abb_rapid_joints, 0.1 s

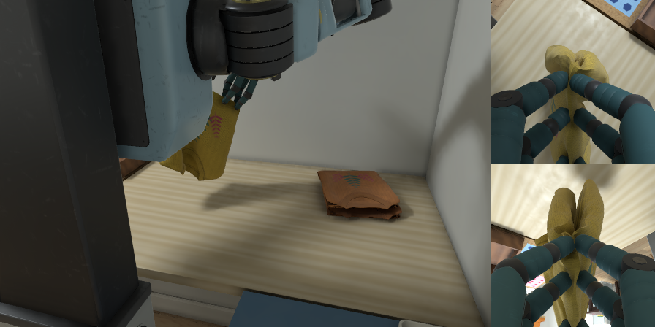R joints 106 33 -110 86 -45 73 7, 469 -61 263, -27 43 -86, -82 -57 -2, 0, tips 18 -6 131, 19 9 132, -19 9 133, -19 -8 131. L joints 118 -7 -116 66 -49 108 97, 416 15 318, -28 43 -86, 82 57 2, 0, tips 17 4 130, 19 -10 133, -19 -9 132, -19 7 131. Torso joints 755. Base. Camera -415 -365 465, 89 27 -38, 28 -96 -2
T_ROB_R: MoveAbsJ [105.8,33.1,-110.3,85.5,-44.9,72.8,6.6], vmax, fine, tool0;
T_ROB_R: g_MoveTo 0.0;
T_ROB_R: Set_thumb [18.1,-5.9,131.3];
T_ROB_R: Set_index [18.6,8.7,132.2];
T_ROB_R: Set_middle [-18.6,8.5,132.7];
T_ROB_R: Set_ring [-18.6,-8.0,130.6];
T_ROB_L: MoveAbsJ [117.8,-7.2,-116.2,66.0,-49.4,108.1,97.3], vmax, fine, tool0;
T_ROB_L: g_MoveTo 0.0;
T_ROB_L: Set_thumb [17.5,3.8,129.8];
T_ROB_L: Set_index [18.6,-10.4,132.5];
T_ROB_L: Set_middle [-18.6,-8.9,131.7];
T_ROB_L: Set_ring [-18.6,7.1,130.7];
Set_torso [755.4];
Set_base [0.0,0.0,0.0];

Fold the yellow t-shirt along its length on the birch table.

T_ROB_R: MoveAbsJ [108.3,33.3,-111.8,86.7,-48.4,68.7,12.3], vmax, fine, tool0;
T_ROB_R: Set_thumb [18.4,25.1,109.0];
T_ROB_R: Set_index [18.6,-35.6,94.6];
T_ROB_R: Set_middle [-18.6,-35.7,94.5];
T_ROB_R: Set_ring [-18.6,31.6,97.9];
T_ROB_L: MoveAbsJ [118.5,-5.9,-116.4,67.4,-54.6,104.0,91.9], vmax, fine, tool0;
T_ROB_L: Set_thumb [18.4,-24.4,109.7];
T_ROB_L: Set_index [18.6,34.7,95.0];
T_ROB_L: Set_middle [-18.6,33.5,96.4];
T_ROB_L: Set_ring [-18.6,-33.1,97.1];
Set_base [-0.1,0.1,0.0];
